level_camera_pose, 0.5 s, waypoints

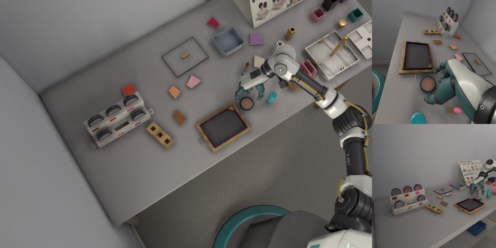R 275 1445 530, 3 94 -34, -100 0 -7, 46, tips 15 5 124, 15 88 125, 6 44 75, -9 41 66, -22 39 60. Base. Camera 1485, 2 96 28, 100 -3 0
R569861383503594466400500493046t500500500i500500500m500500500r500500500l500500500 B500500500

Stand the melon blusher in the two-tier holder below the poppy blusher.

R569868381498594466400500507045t500501500
